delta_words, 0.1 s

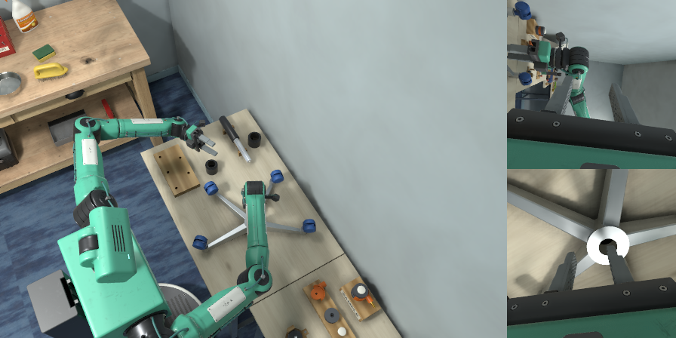R 61 1710 770, 0 100 0, 18 0 -98, 44. L -111 1504 960, 78 -15 -60, -12 -99 9, 52. Base. Camera 1781, 3 87 50, 100 -4 0

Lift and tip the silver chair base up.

R left 4 down 16 away 1 ccw 1 L right 0 B500500500
